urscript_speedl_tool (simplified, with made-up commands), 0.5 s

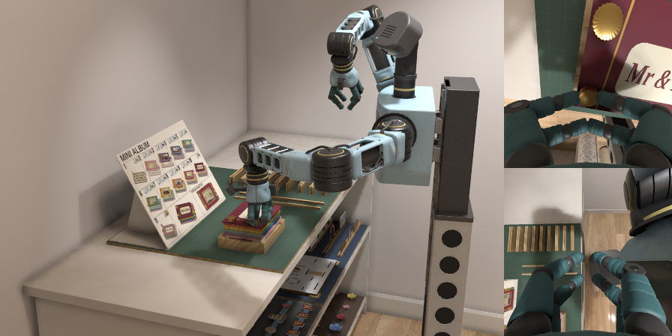R 292 491 2111, 17 88 45, 93 0 -36, 11, tips 19 -13 130, 19 14 131, -19 14 131, -19 -14 131. L 26 769 1783, 10 100 -1, 17 0 99, 15, tips 19 16 108, 19 -15 108, -19 -6 103, -19 6 103. Base. Camera 1669, 0 32 95, 100 0 0

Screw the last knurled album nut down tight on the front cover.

right: speedl(in_tool([0.000, 0.000, 0.000, 0.00, 0.00, 0.00]), a=5)
right: rq_move(230)
right: set_thumb([0.000, 0.000, 0.000])
right: set_index([0.000, 0.000, 0.000])
right: set_middle([0.000, 0.000, 0.000])
right: set_ring([0.000, 0.000, 0.000])
left: speedl(in_tool([0.003, -0.013, 0.000, 0.07, -0.01, 0.69]), a=5)
left: rq_move(255)
left: set_thumb([0.000, -0.006, -0.004])
left: set_index([0.000, 0.006, -0.004])
left: set_middle([0.000, 0.004, -0.003])
left: set_ring([0.000, -0.006, -0.001])
set_base([0.000, 0.000, 0.000])
